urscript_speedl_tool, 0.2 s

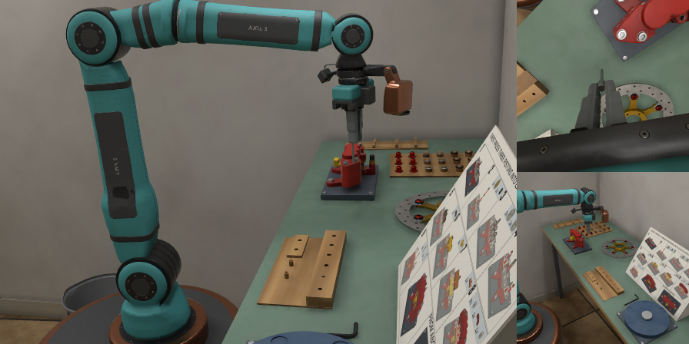R 188 336 1170, 0 100 -1, 60 0 80, 8. Camera 505, -3 32 95, 100 9 0

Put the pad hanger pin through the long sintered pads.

speedl(in_tool([0.060, 0.225, -0.024, 0.02, 0.03, -0.65]), a=5)
rq_move(255)
